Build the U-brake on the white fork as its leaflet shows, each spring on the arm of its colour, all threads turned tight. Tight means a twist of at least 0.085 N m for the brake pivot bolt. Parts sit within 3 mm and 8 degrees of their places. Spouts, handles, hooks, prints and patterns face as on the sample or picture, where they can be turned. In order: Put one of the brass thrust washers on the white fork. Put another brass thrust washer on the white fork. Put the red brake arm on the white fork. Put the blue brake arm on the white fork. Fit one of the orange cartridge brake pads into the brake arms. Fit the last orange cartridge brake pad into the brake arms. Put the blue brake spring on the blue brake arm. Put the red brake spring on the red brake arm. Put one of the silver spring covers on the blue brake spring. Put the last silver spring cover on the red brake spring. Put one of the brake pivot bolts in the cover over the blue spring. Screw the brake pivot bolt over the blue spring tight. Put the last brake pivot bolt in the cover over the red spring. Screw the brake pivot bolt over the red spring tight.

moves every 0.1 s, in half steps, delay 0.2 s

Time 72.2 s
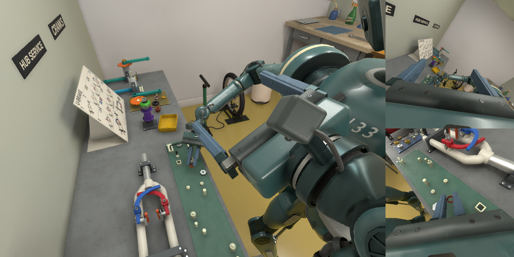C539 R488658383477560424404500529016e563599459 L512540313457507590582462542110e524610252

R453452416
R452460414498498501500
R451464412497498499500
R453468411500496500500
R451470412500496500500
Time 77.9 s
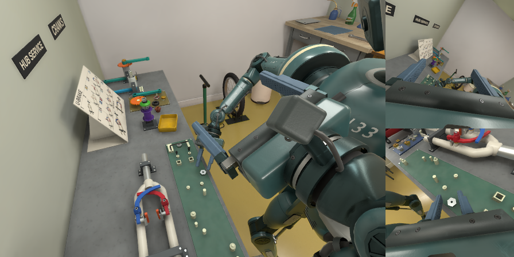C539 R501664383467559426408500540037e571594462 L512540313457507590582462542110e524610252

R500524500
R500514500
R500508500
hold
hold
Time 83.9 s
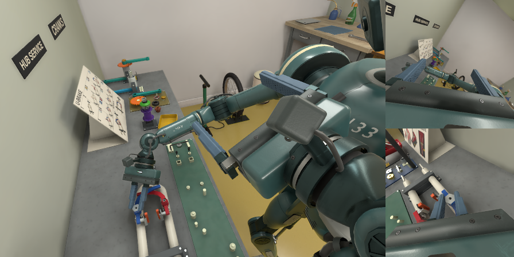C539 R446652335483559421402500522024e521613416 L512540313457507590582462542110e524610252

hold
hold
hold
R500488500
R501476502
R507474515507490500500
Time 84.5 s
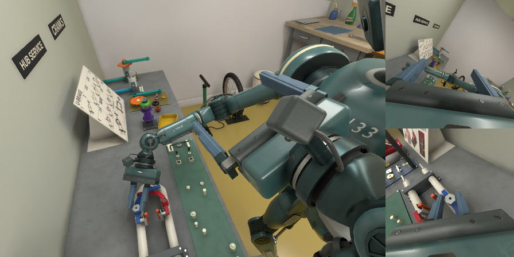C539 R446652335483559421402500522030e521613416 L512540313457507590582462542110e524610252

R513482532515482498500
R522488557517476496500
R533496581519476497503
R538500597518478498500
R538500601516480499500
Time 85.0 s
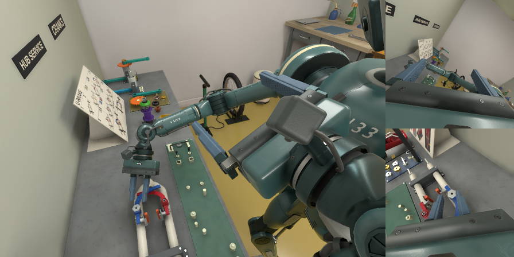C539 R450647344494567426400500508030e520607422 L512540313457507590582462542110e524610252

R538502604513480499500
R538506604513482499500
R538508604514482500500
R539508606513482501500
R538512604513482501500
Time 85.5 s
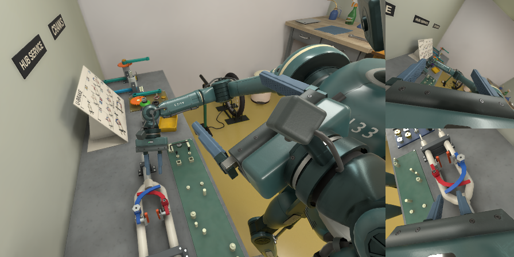C539 R460648371506577437400500491033e527602436 L512540313457507590582462542110e524610252

R538514604513484501500
R538516604514482500500
R538518604515480502500
R537524602517480504500
R536530601518478505500
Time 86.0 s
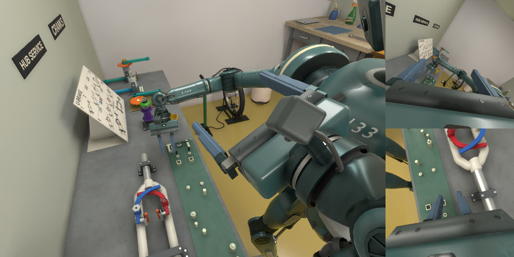C539 R470651399514584448403500475033e536597447 L512540313457507590582462542110e524610252

R529538586518476505500
R521542567518476505500
R512536537513482506500
R504526514508490505500
R501516502
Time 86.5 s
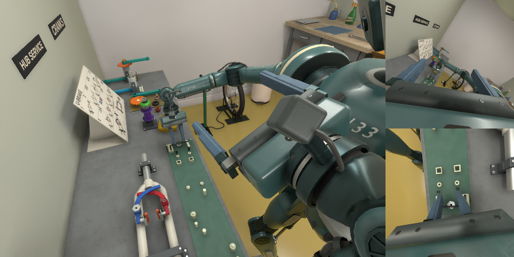C539 R477661421518592465410500455033e541595451 L512540313457507590582462542110e524610252

R500508500
hold
hold
hold
R499512498
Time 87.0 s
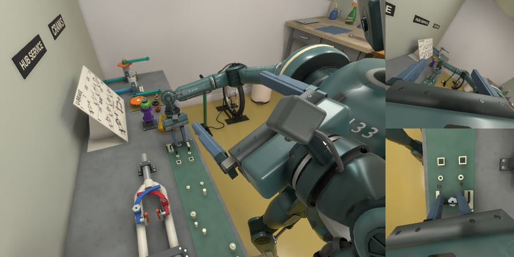C539 R478664422517593467412500453033e541596451 L512540313457507590582462542110e524610252

R499524498
R502532499
R500532500
R498524504
R495514508
R495504510
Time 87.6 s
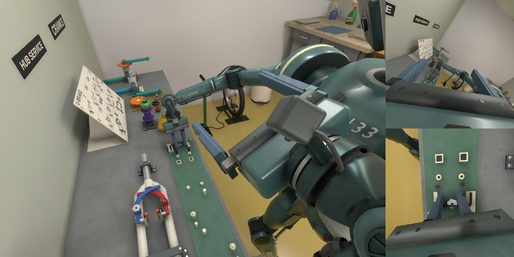C539 R477670422517593467412500453033e540599449 L512540313457507590582462542110e524610252

R495500510
R495500508
R498500504
hold
R500500500500500500486
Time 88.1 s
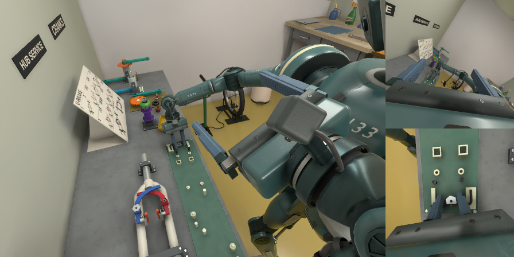C539 R476671424517593467412500453033e539599448 L512540313457507590582462542110e524610252

R500500500
hold
hold
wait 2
R503498493
R505496485
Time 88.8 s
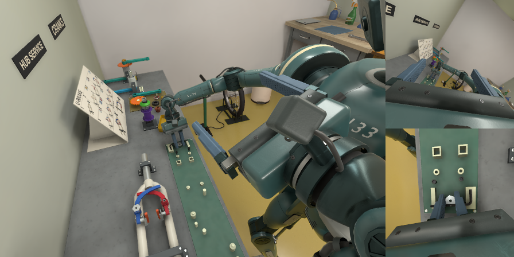C539 R476671424517593467412500453023e539599448 L512540313457507590582462542110e524610252

R506490484
R504478483500504500500
R498460471500514500500
R493446452500524500500
R490446428500526500500
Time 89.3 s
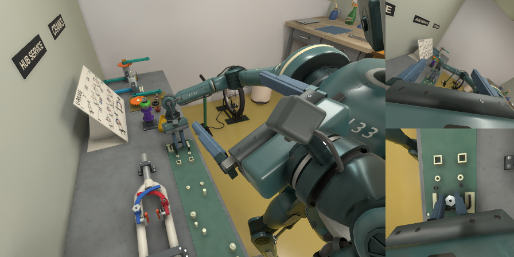C539 R477666419516593466410500457023e541597450 L512540313457507590582462542110e524610252

R487452413499526498500
R486458404497522499500
R486464404498520501500
R487468402500520500500
R486470400500520500500
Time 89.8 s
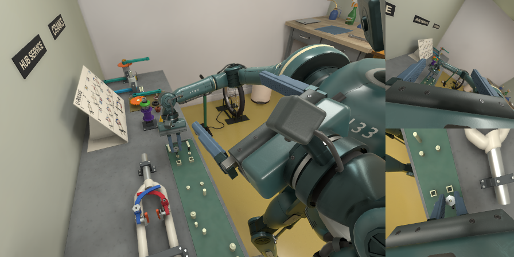C539 R474654397508593463403500478023e538597449 L512540313457507590582462542110e524610252

R488474399498520501500
R488476399498518501500
R488478399500520500500
R485478398500520500500
R486482400498522501500
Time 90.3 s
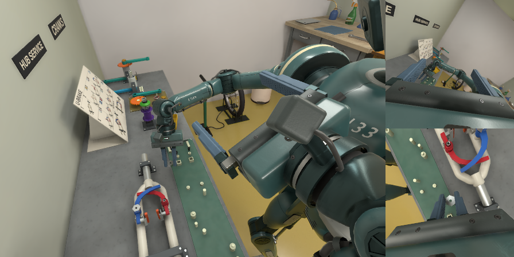C539 R471647370502593463400500495023e528599439 L512540313457507590582462542110e524610252

R486484404498524501500
R489492419500528500500
R490498440500528500500
R495506465500520500500
R497512488
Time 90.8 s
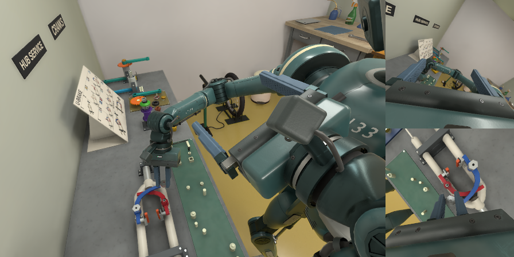C539 R468644348493593463402500518023e519602426 L512540313457507590582462542110e524610252

R499512498498502501500
hold
R501500502500502500500
hold
hold
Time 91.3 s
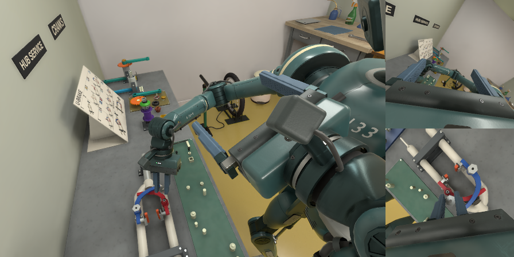C539 R468646346491593463403500523023e520603425 L512540313457507590582462542110e524610252

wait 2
R500504493
R501508483
R503514475
R503518475500498500500
R502522485
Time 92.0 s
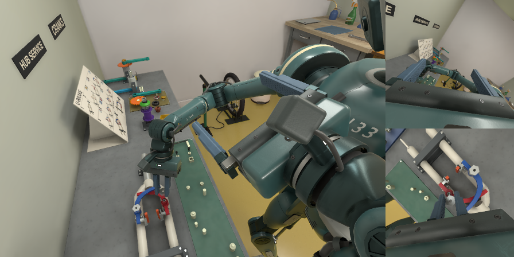C539 R468647343491593463403500523023e519604423 L512540313457507590582462542110e524610252

R500522496
R500518500
R502514499
R501510497
R499506498
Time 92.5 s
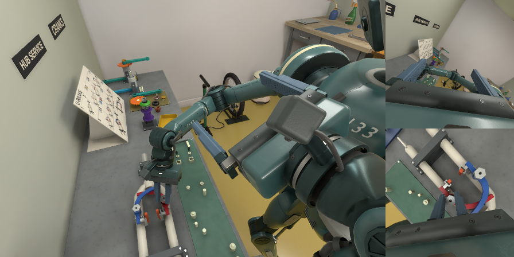C539 R468652341492593463402500522023e519606421 L512540313457507590582462542110e524610252

R499504498
hold
R500502500
hold
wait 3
R499502503
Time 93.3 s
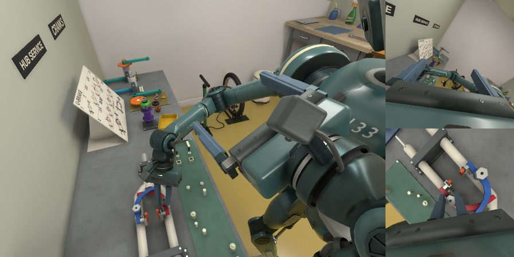C539 R468653340492593463402500522023e519606420 L512540313457507590582462542110e524610252

hold
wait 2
R500502500502500499510
R500502500502500499507
hold
R500498500
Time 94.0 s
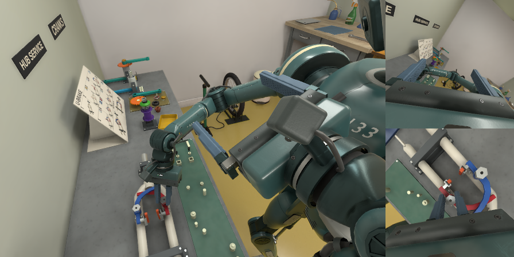C539 R468654341492593464403500522033e519606420 L512540313457507590582462542110e524610252

hold
hold
hold
R500488500
R501476502500498500500
R502474511503490498500
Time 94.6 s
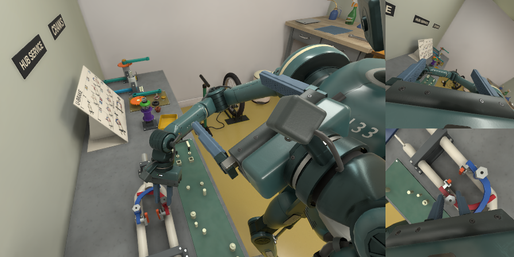C539 R468653341492593464402500522030e519606420 L512540313457507590582462542110e524610252

R504480526508478497500
R505488549513472499500
R506494572513470499494
R509498592513470499500
R509500603514470500500
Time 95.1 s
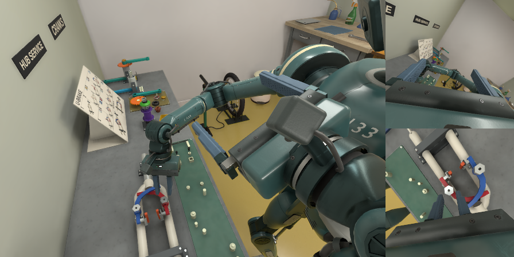C539 R469648351499596470400500503029e518601424 L512540313457507590582462542110e524610252

R510502610513472501500
R509506608512474500500
R508510609513474501500
R508512609511474502500
R509516608511474502500
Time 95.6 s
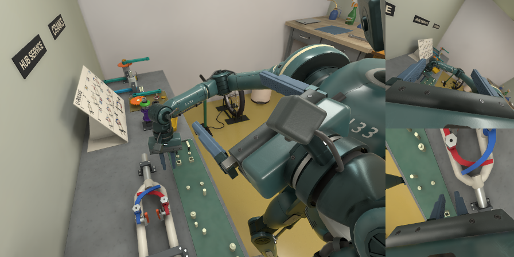C539 R471649379504598482402500478024e526596438 L512540313457507590582462542110e524610252

R507520607511474502500
R506526603512470504500
R505530594513468506500
R503538576514468508500
R501540554513470506500
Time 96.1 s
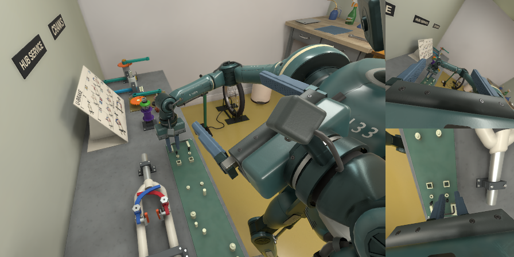C539 R473655406503600493412500453024e536592448 L512540313457507590582462542110e524610252

R501534528508480505500
R500524512505490504500
R501514502
R499506498
R499502498500500500500
